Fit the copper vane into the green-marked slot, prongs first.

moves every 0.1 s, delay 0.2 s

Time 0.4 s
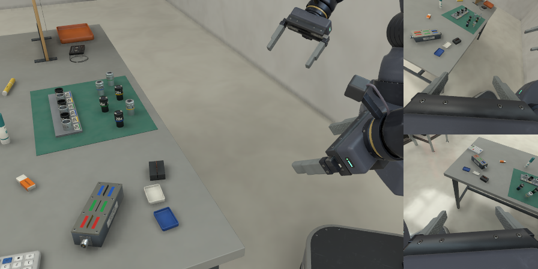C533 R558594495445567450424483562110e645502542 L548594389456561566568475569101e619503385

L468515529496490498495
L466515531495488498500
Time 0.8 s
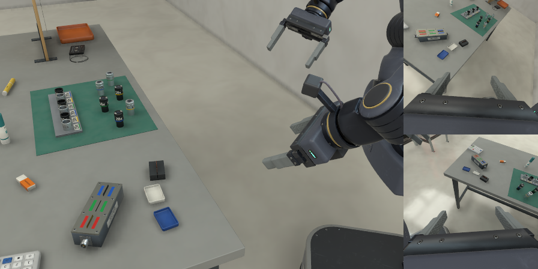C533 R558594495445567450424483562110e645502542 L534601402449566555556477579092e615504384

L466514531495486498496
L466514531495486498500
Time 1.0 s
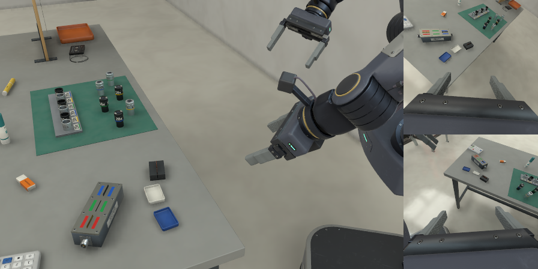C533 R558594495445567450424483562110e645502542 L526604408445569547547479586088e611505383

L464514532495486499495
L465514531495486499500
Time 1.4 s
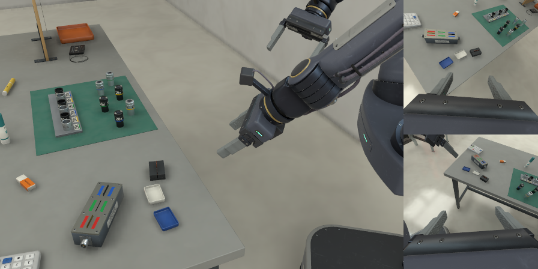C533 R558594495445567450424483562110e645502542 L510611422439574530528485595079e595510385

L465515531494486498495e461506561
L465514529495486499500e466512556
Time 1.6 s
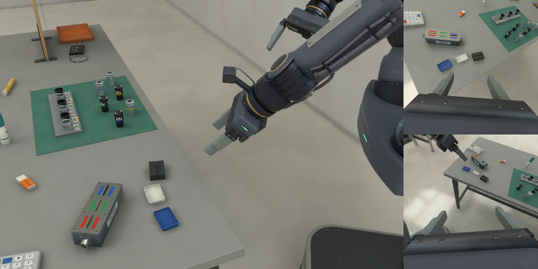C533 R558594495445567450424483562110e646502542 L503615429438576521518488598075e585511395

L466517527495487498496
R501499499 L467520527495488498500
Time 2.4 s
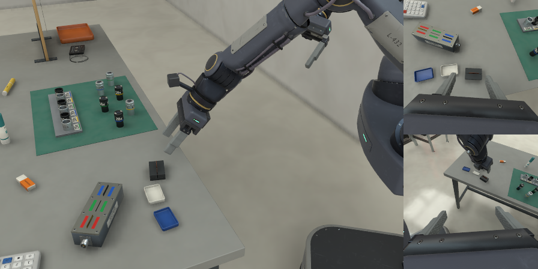C533 R558594495445567450424483562110e646502542 L477634448441580492486500599066e560532425

L494511500500499501500
L497506499
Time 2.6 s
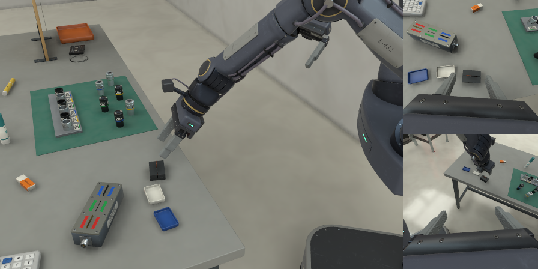C533 R558594495445567450424483562110e646502542 L474637449441580491484500599066e558536426

hold
hold
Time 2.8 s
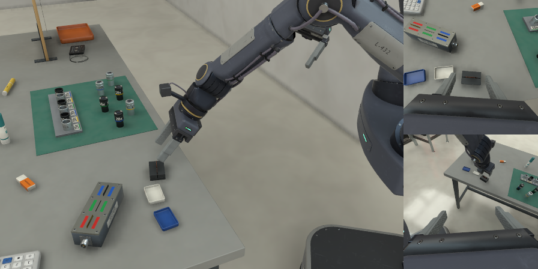C533 R558594495445567450424483562110e646502542 L473639449441580490484500599066e557537427

hold
hold
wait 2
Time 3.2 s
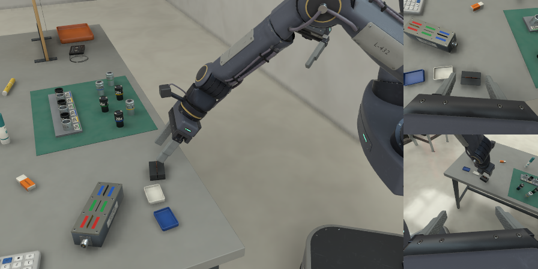C533 R558594495445567450424483562110e646502542 L473639449440580490484500599066e557537428

hold
L502498499
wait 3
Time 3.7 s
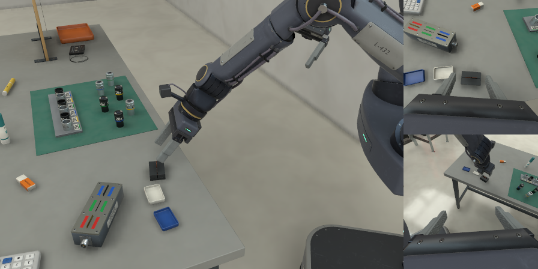C533 R558594495445567450424483562110e646502542 L473639449440580490484500599066e557537427

L497504500500500500478
L494508500
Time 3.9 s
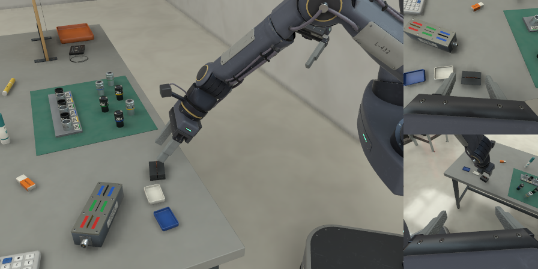C533 R558594495445567450424483562110e646502542 L473639449440580490484500599066e557537427

L493511500
L494512501
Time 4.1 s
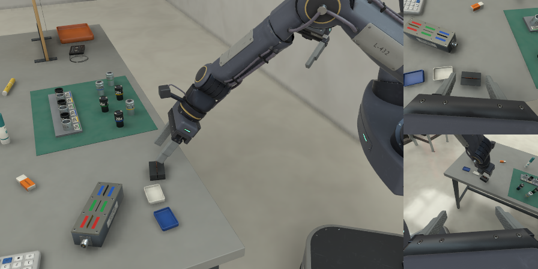C533 R558594495445567450424483562110e646502542 L472641449440580490484500599063e556539428

L496511501
L497510500
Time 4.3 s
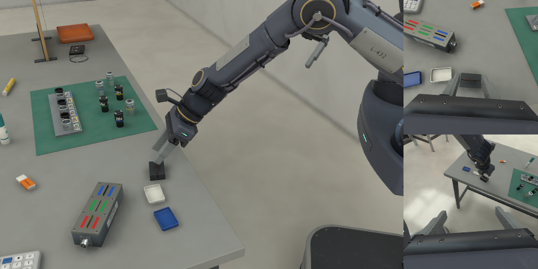C533 R558594495445567450424483562110e646502542 L470644449441580490484500599044e554542428

L498509499
L500508500
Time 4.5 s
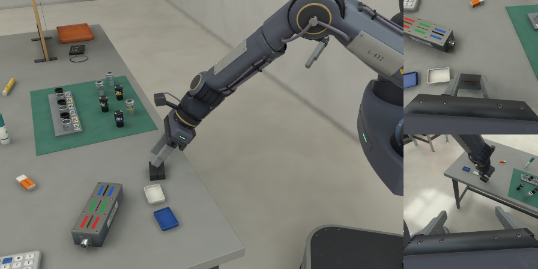C533 R558594495445567450424483562110e646502542 L469646449441580490484500599044e553544429

L501506500500500500500
L501504500
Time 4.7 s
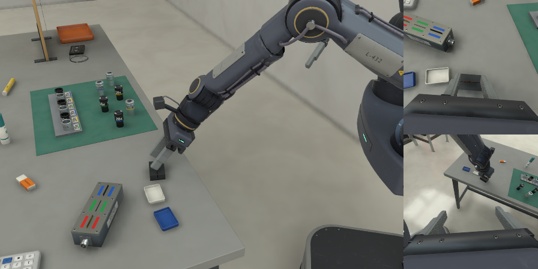C533 R558594495445567450424483562110e646502542 L469648449441580490484500599044e553545429

hold
hold
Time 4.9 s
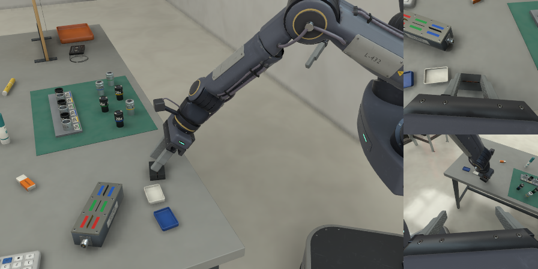C533 R558594495445567450424483562110e646502542 L469649449441580490484500599044e552546430

L501499499500500500479
hold
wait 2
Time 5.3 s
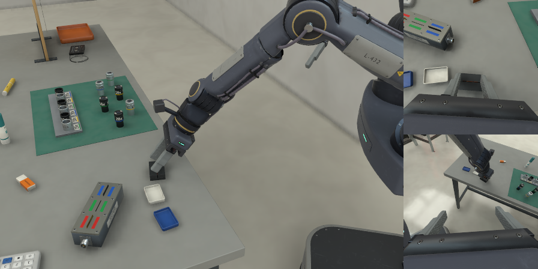C533 R558594495445567450424483562110e646502542 L469649449441580490484500599044e552546429

hold
hold
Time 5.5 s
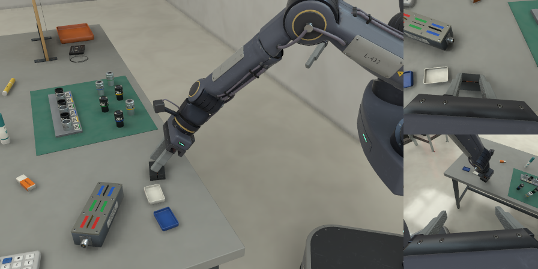C533 R558594495445567450424483562110e646502542 L469649449441580490484500599034e552546429

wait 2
L501496500
L501491500
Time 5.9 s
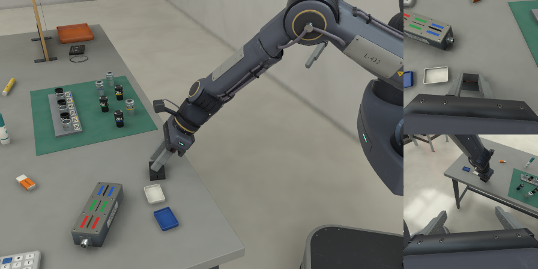C533 R558594495445567450424483562110e646502542 L469649449441580490484500599034e552546429

L500485499
L499481497
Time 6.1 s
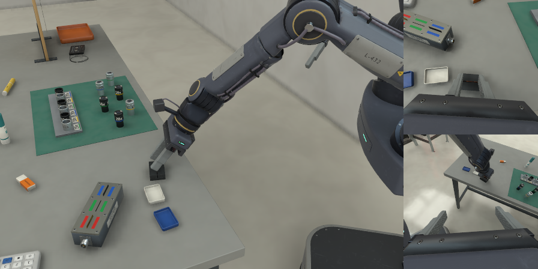C533 R558594495445567450424483562110e646502542 L469648449441580490484500599034e553545429

L496478492500501500500
L492477487500503500500
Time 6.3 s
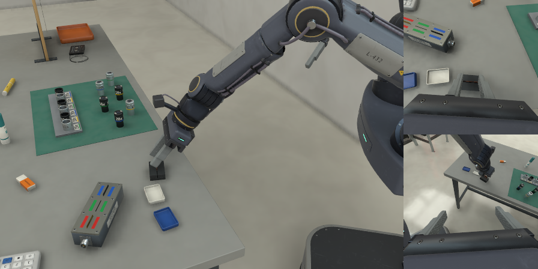C533 R558594495445567450424483562110e646502542 L469644449441580490484500599034e554543427

L487478479501505500500
L483481472500506500500
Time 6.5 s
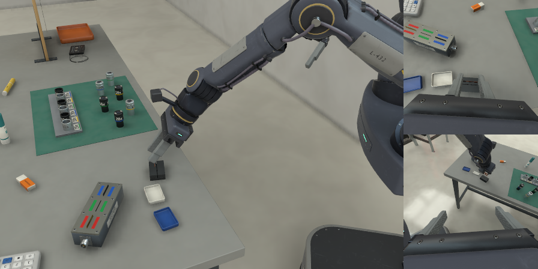C533 R558594495445567450424483562110e646502542 L467639446441580491486500599034e554541423

L480486466500507500500
L476488461500508500500
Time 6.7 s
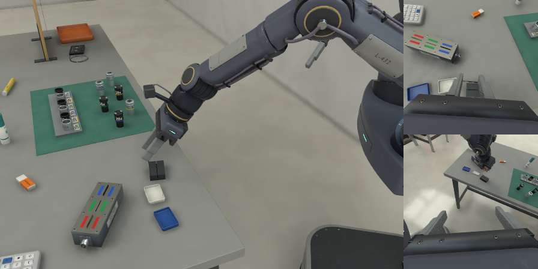C533 R558594495445567450424483562110e646502542 L463635440440580494490500600034e554540415

L475493460501508500500
L475496460500508501500
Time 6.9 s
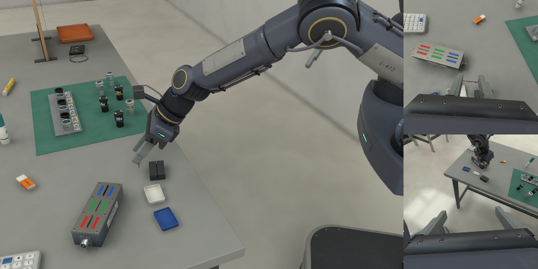C533 R558594495445567450424483562110e646502542 L458632432440580497496500600034e553543406

L478501464500508501500
L481503469500507500500
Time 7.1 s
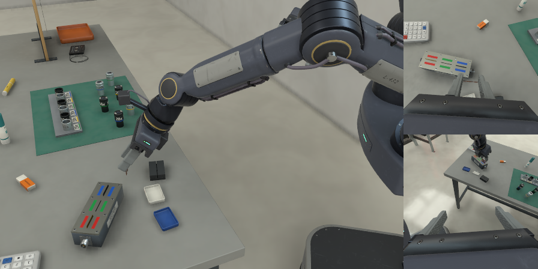C533 R558594495445567450424483562110e646502542 L452632423440580501502500600034e552548398

L484506472500506500500
L487507478500504501500
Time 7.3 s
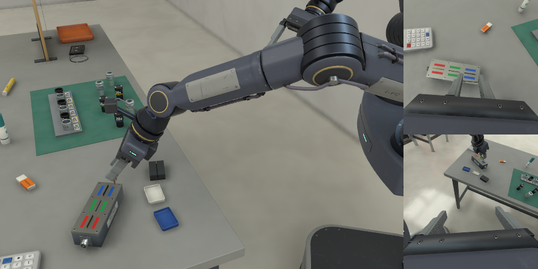C533 R558594495445567450424483562110e646502542 L448633416441580504507500600034e552554392

L490509482500503501500
L494509488
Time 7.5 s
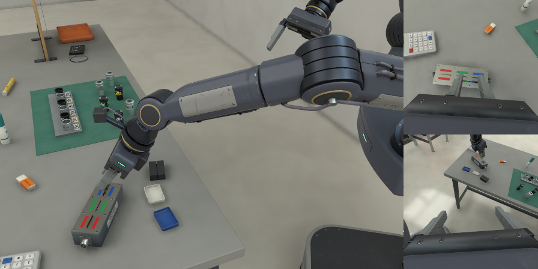C533 R558594495445567450424483562110e646502542 L445634411441580507511500599034e551560389

L497509493
L499506498
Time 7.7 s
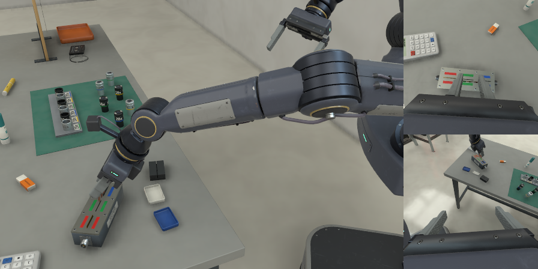C533 R558594495445567450424483562110e646502542 L443637408441580508512499599034e550564387

L500503500
hold
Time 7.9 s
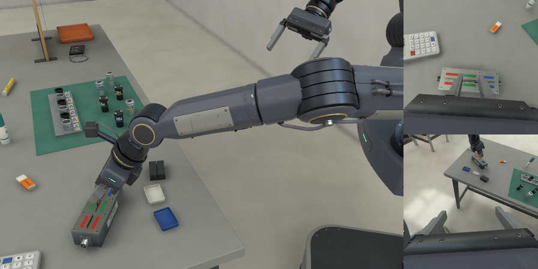C533 R558594495445567450424483562110e646502542 L442639407441580508512500599034e550565387

hold
hold
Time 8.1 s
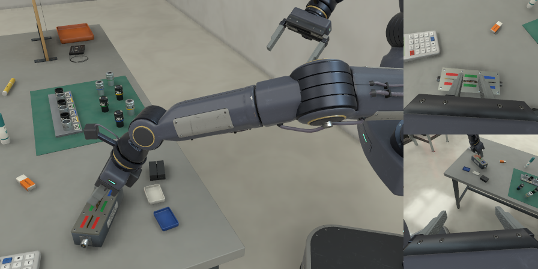C533 R558594495445567450424483562110e646502542 L442639407440580507512500599034e550566388

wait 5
L500499501499501500500
L498500502
L498502502
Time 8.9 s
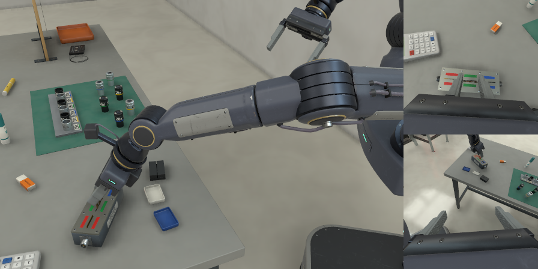C533 R558594495445567450424483562110e646502542 L442639407441580507512500599034e550566388

L499502500
L500501500
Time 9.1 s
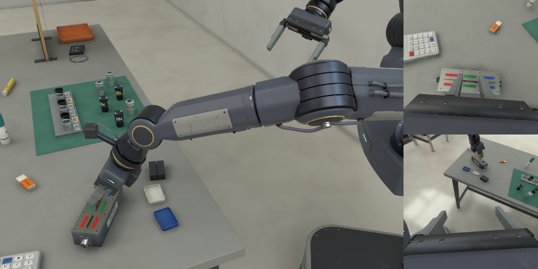C533 R558594495445567450424483562110e646502542 L442639408441580507513500599034e549567389

L501501500
L501501500
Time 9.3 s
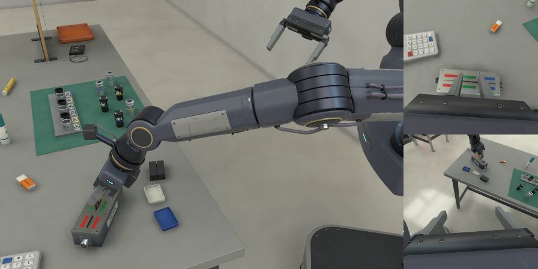C533 R558594495445567450424483562110e646502542 L441640408441580507513500599034e549568389

L501501500
L501501500
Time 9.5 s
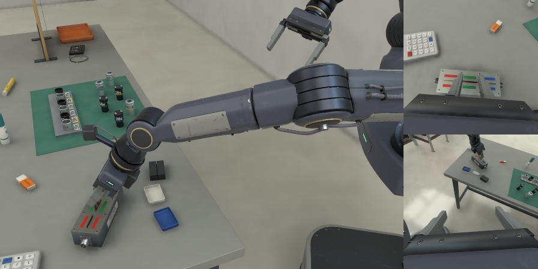C533 R558594495445567450424483562110e646502542 L441640408441580507513500599034e549568389

hold
hold
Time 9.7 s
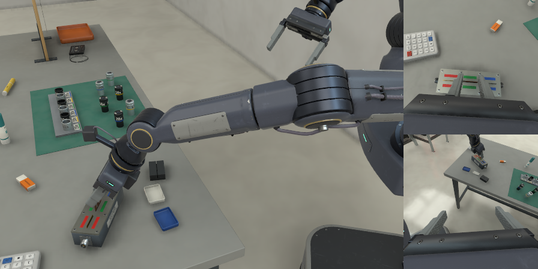C533 R558594495445567450424483562110e646502542 L441641408441580507513500599034e549568389

L501500501
hold
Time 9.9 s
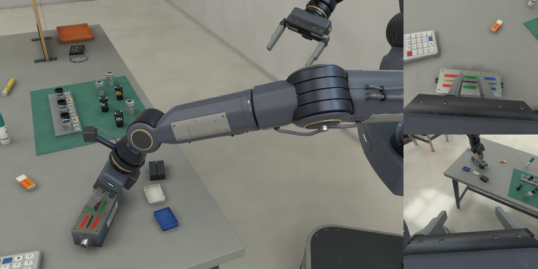C533 R558594495445567450424483562110e646502542 L441641408441580507513501599034e549568389

hold
hold
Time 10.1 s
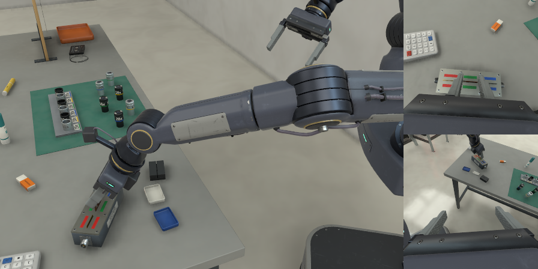C533 R558594495445567450424483562110e646502542 L441641408441580507513501599034e549568389

L501501501
L501503500
L501504500
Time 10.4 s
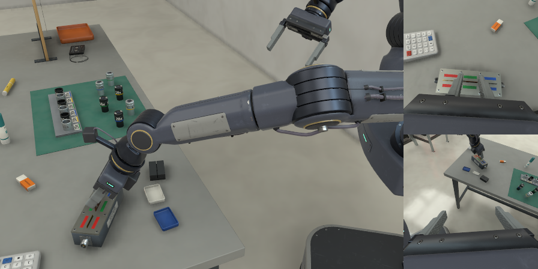C533 R558594495445567450424483562110e646502542 L441641408441580507513501599034e549569389

L501503500
L501503501
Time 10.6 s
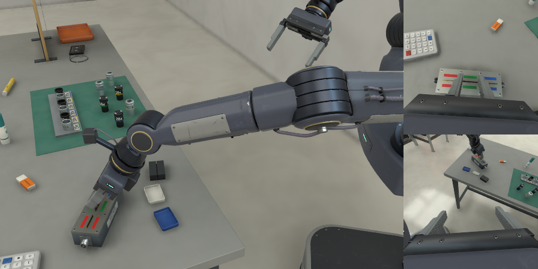C533 R558594495445567450424483562110e646502542 L441643408441580507513500599034e549569389

L501503501
L501503501
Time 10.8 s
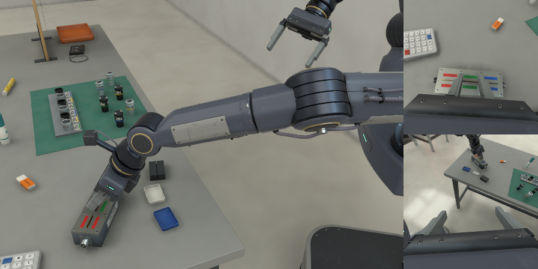C533 R558594495445567450424483562110e646502542 L441643408441580507513501599034e549570389

L501502501
L501501501
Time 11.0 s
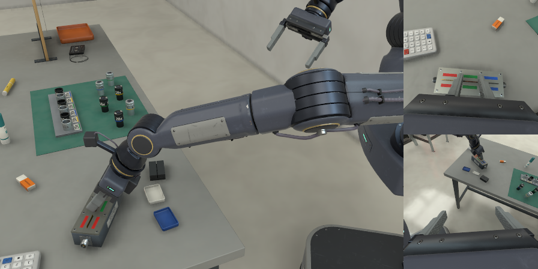C533 R558594495445567450424483562110e646502542 L441644408441580507513501599034e548570389

hold
hold
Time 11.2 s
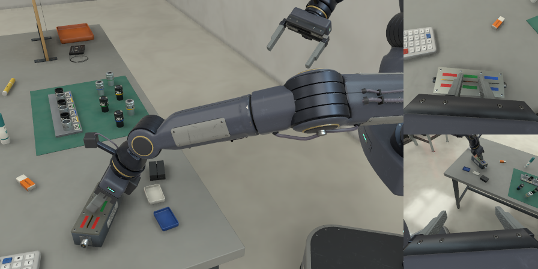C533 R558594495445567450424483562110e646502542 L441644408440580507513501599034e548570389

L501500501500500500510
L501499501500500500507
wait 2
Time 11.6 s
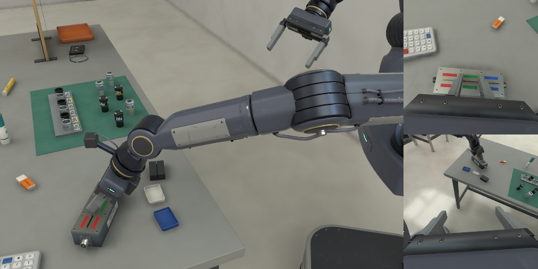C533 R558594495445567450424483562110e646502542 L441644408441580507513501599034e548570389

hold
hold
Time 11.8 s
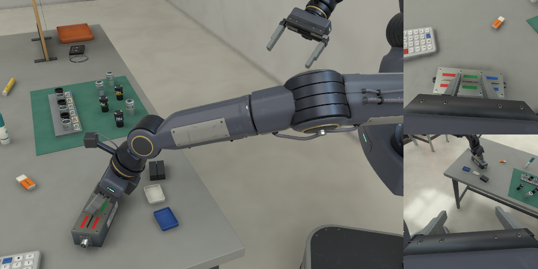C533 R558594495445567450424483562110e646502542 L441645408441580507513501599041e548570389

hold
hold
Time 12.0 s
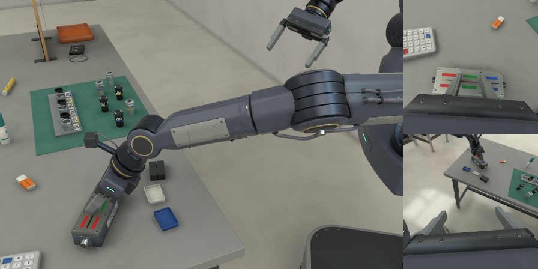C533 R558594495445567450424483562110e646502542 L441645408441580507513500599041e548570389

hold
L502498498
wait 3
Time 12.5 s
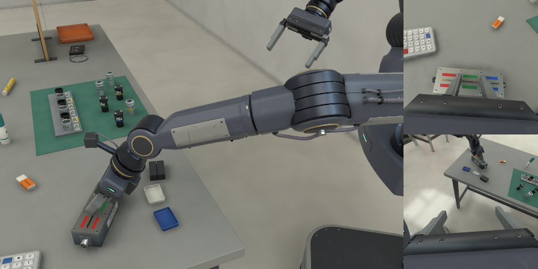C533 R558594495445567450424483562110e646502542 L441644408441580507513501599041e549570389

L501493501
L502487500
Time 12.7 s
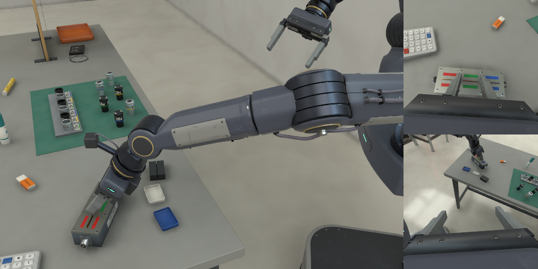C533 R558594495445567450424483562110e646502542 L441644407441580507513500599041e549570389

L506480500
L510475499
